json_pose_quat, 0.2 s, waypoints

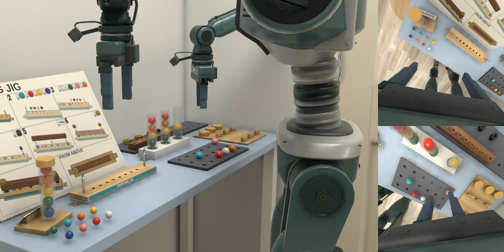R 309 -393 149, 0 0 -100, 39 -92 0, 35. L 398 122 250, 0 0 -100, 0 -100 0, 110. Base. Camera 48 1101 431, 19 -95 -23, -98 -20 0
{"right": {"position": [0.309, -0.393, 0.149], "rotation": [0.000, -0.980, -0.199, 0.002], "gripper": 0.035}, "left": {"position": [0.398, 0.122, 0.250], "rotation": [0.000, -1.000, -0.001, 0.000], "gripper": 0.110}, "base": [0.000, 0.000, 0.000]}

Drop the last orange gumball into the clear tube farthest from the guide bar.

{"right": {"position": [0.261, -0.379, 0.121], "rotation": [0.003, -0.980, -0.200, 0.000]}, "left": {"position": [0.399, 0.122, 0.250]}, "base": [0.000, 0.000, 0.001]}
